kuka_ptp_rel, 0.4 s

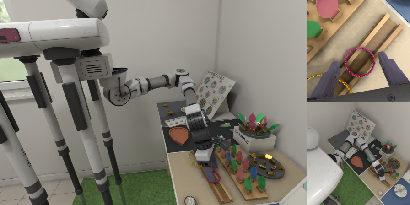R joints -22 92 104 128 115 70 -71, 577 -293 46, 25 -21 -94, -66 -76 0, 65. Torso joints 674. Base. Camera 299 -702 546, 14 91 -38, 98 -19 -9

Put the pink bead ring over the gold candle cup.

PTP_REL {A1 0.34, A2 -0.77, A3 1.08, A4 -0.50, A5 1.24, A6 -0.39, A7 -0.23}
